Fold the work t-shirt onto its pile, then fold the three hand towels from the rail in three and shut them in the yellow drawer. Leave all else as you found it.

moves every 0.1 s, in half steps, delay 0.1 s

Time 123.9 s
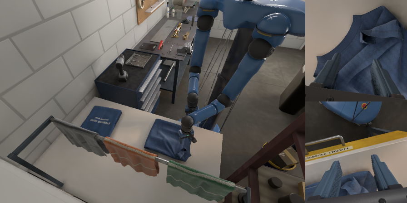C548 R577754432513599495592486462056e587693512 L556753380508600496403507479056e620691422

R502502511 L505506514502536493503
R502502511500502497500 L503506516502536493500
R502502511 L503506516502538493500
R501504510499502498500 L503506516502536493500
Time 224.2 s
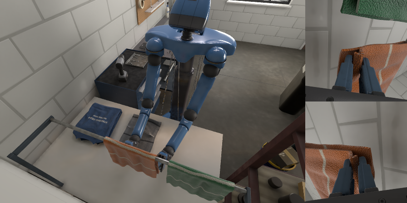C548 R452706328475444421480583448009e487731452 L499707313458442430521419555017e567728419

L499504498500500500491
L499502498500500500491
R500500500 L500500500
hold
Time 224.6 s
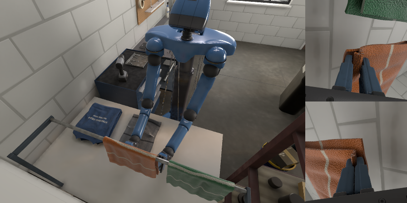C548 R452707327476444421480583448006e487730451 L498708312458442430521419555012e567726418

R500500500500500500490 L500500500500500500494
L500500500500500500494
L500498500500500500495
L501500502500500500495
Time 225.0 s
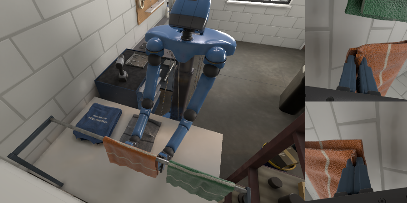C548 R452707327476444421480583448004e486730451 L498708312458442430520419555009e567726418

L501500502500500500495
hold
hold
hold
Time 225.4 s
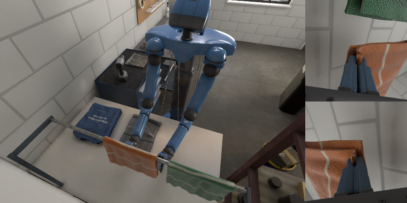C548 R452707327476444421480583448004e486730451 L498708312458442430520419555007e567727418

hold
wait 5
R503498510502500499500 L504498507
R505496520504498500500 L507496514504502498500
R509492527504498500500 L510492524504504496500
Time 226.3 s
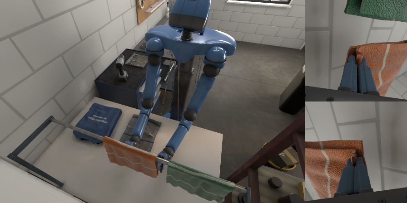C548 R452707329476445420481584449004e487732454 L499708313458442430520419555007e568729420

R510486533504498500500 L514486529504504496500
R514482538508498498500 L516484532508502494500
R513480540510498497500 L514480533510502493500
R512478538512498496500 L514476533511504495500
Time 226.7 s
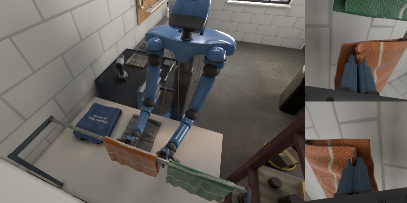C548 R454705335476449417482586452004e489738460 L501705318455447428518416551007e573736427

R512476537512498496500 L514474533513504494500
R511472535512498496500 L515472530513504494500
R510470533512500496500 L514470529511504495500
R508468530513500496500 L513468527511502495500
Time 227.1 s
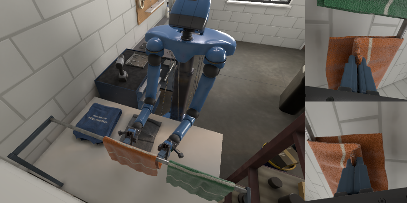C548 R457699343476457413485590459004e491743469 L504700326450456425515411542006e577742434

R509466527513498496500 L511464526513502494500
R508468525512498496500 L509466522512502496500
R506470521510500497500 L510468520510502497500
R504476516507500496500 L507476514507500496500
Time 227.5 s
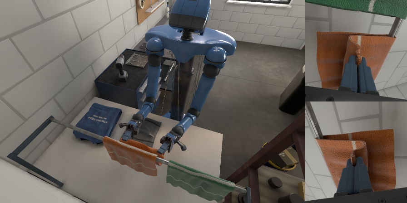C548 R459692349476466409488594468004e492745473 L507692331447465423512407534006e579744437

R502482513505500497500 L505482511505500497500
L503490505
L501496502
R500500500
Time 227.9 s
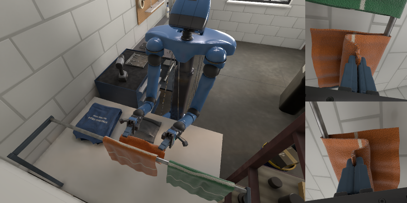C548 R459688352475470408489595472004e492746473 L508688334446470421511405529006e579744438

hold
R500498500
R500494500 L502494499
R498486501e500486500 L500486500e500486500
R499476503e501474502 L501476502e501474502
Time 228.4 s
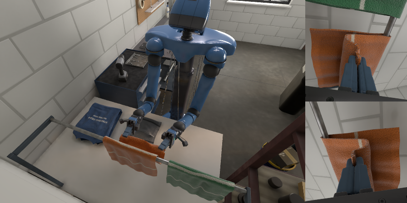C548 R459688352475470408489595472004e492745473 L508688333446469421511405529006e579744438

R499466503e501466502 L501468502e501466502
R501460502e499462498 L501460502e500462500
R500452500e500458496 L503450501e498458496
R500450500e500458496 L502450499e498458496
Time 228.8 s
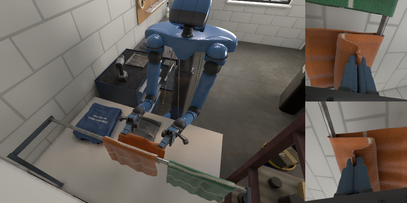C548 R459680352475470408489595472004e492736473 L508680334446469421511405530006e579735437

R500456500e499458498 L500456500e499458498
R500458500e500458500 L500456500e500458500
R498458501e500458500 L501456502e500458500
R498458501e500458500 L501458502e500460500
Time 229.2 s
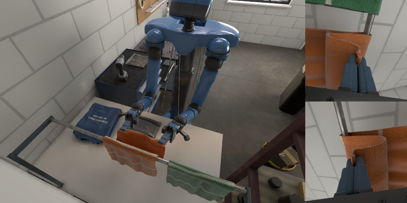C548 R459671352475470408489595472004e492729472 L508671333446470421511405529006e579727437

R500460500e500460500 L500462500e501460502
R500460500e500460500 L502460499e500460500
R500460500e500460500 L502460499e500460500
R499458503e500460500 L501458502e500460500
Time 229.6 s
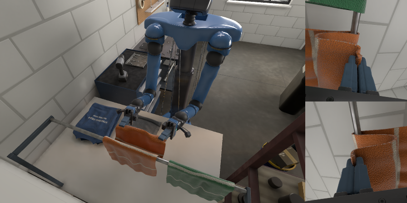C548 R459660352475470408489595472004e492718472 L508660333446469421511405529006e579716437

R499460503e500460500 L501460502e500460500
R498460501e500460500 L501458502e500460500
R500462500e500460500 L502460499e500460500
R500460500e500460500 L502460499e500460500
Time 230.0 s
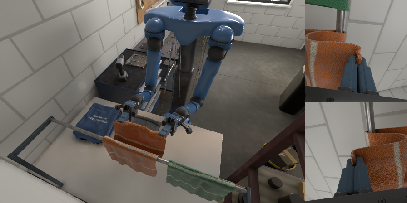C548 R459653352475470408489595472004e492711472 L508652334446469421511405529006e579710437

R500460500e500460500 L500460500e500460500
R500460500e500460500 L501460502e500460500
R499460503e500460500 L501462502e501460502
R499458503e500460500 L500458500e500460500
